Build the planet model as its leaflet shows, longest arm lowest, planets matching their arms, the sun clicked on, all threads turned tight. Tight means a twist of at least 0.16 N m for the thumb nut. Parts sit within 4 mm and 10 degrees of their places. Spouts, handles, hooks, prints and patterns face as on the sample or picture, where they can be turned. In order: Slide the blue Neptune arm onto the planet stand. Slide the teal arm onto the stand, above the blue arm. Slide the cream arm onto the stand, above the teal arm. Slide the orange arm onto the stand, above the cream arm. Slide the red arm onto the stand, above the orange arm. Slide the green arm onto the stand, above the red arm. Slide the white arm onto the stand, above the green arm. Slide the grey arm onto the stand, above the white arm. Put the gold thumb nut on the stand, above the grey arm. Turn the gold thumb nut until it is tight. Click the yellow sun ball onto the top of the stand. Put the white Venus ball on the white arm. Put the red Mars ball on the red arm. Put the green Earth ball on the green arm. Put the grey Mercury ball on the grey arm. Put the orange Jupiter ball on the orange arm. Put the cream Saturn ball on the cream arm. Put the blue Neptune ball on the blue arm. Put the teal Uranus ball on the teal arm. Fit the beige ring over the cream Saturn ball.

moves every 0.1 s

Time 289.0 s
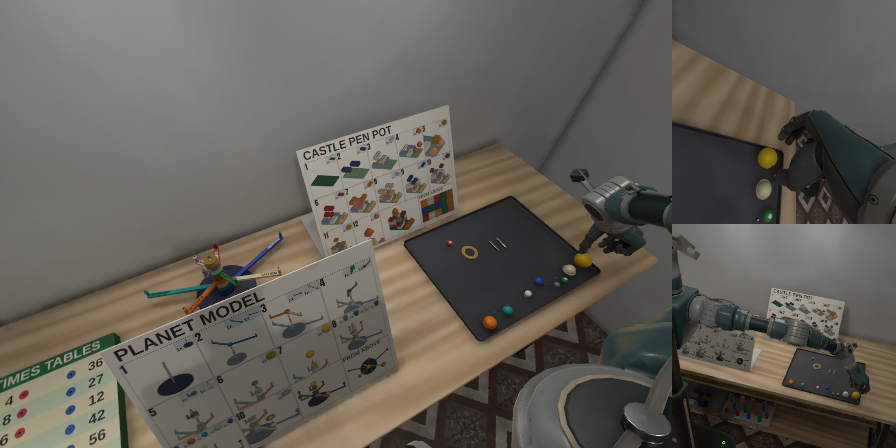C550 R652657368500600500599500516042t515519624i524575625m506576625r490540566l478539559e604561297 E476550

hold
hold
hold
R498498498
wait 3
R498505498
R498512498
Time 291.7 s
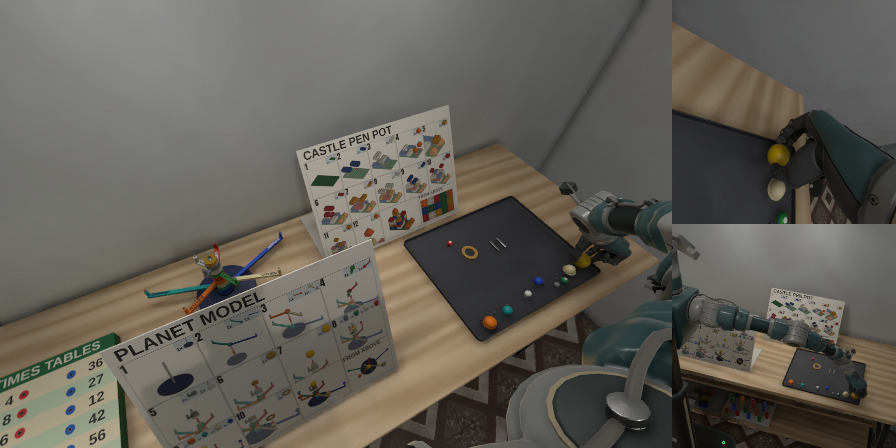C550 R651667368500600500599500516028t515524624i524567625m506568625r490540564l479539558e600567302 E476550

Rt501514497i499492499m500492498r500500497l501500497
Ri499492498r500500497
Rl501501498
Ri499493498r500500497l500500498
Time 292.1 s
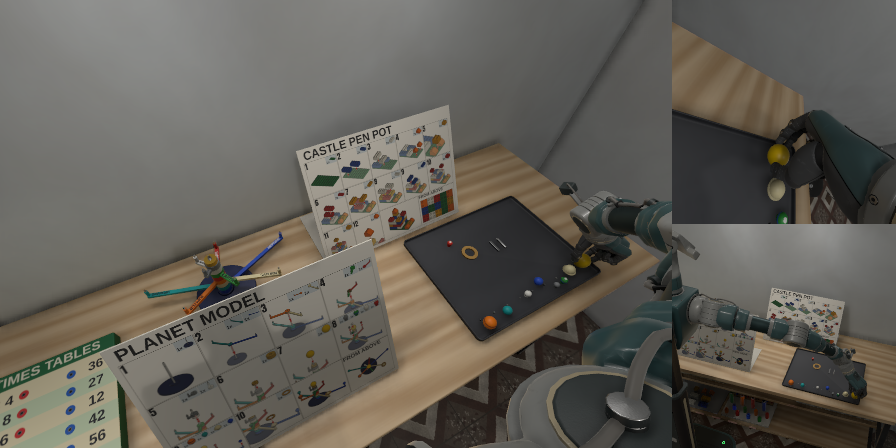C550 R651667368500600500599500516027t515524624i524566625m507567625r490540561l479539555e600567302 E476550

hold
R498498498r500501497l500500498
R497490498
R494481499500499500500
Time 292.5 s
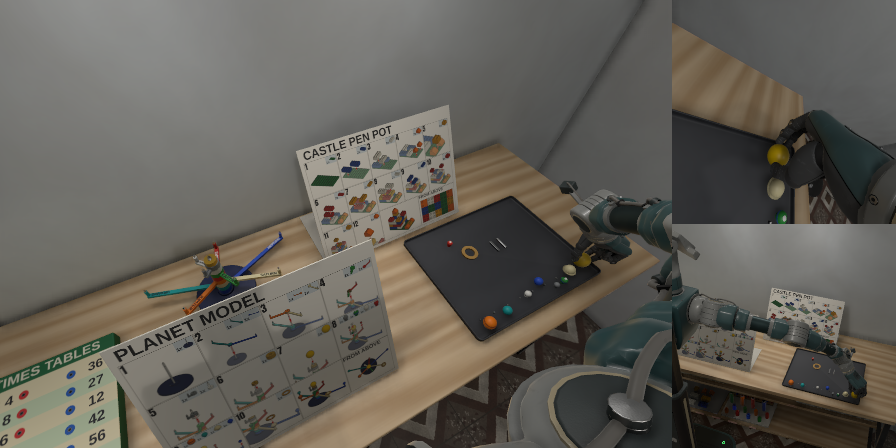C550 R651665368500600500599500516027t515524624i524566625m507567626r490541558l479539552e600567301 E476550

R483473500500496500500r499501499l500501499
R469470503500492500500
R456471506500488501500
R449474507500485501500r500501499l500501499
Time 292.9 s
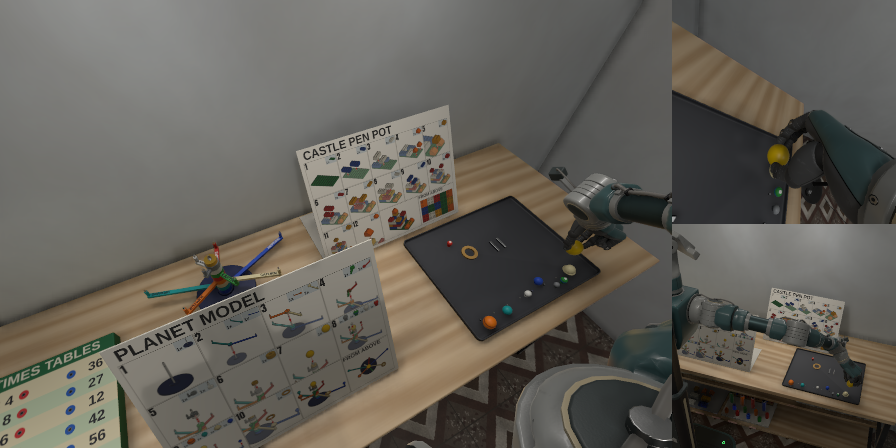C550 R638654370500600500596500528027t515524624i524566625m507567626r490541557l478540552e606559294 E476550

R444479507500483500500
R443481507500483500500
R442483507500483501500
R442484507500483501500
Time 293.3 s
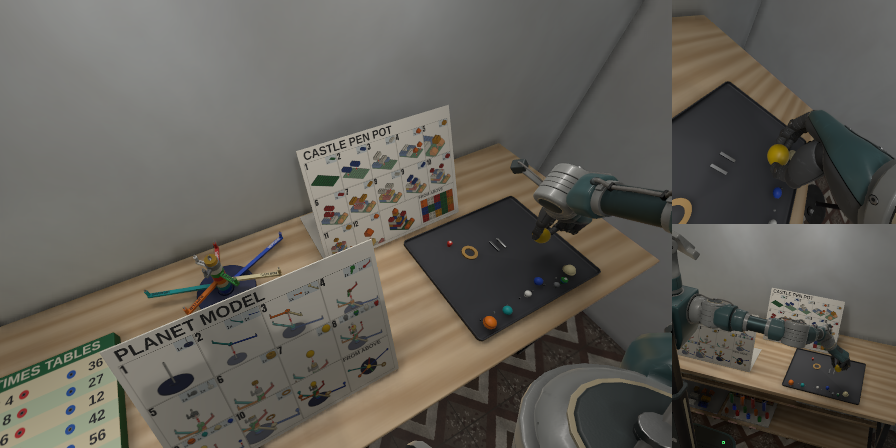C550 R616646374500600500587500550027t515524624i524566625m507567626r490542556l478541551e609555289 E476550

R441485506500482501500
R441485505500482500500t502514496m499493497r500501499l500501500
R441486503500482500500
R440486503500481500500
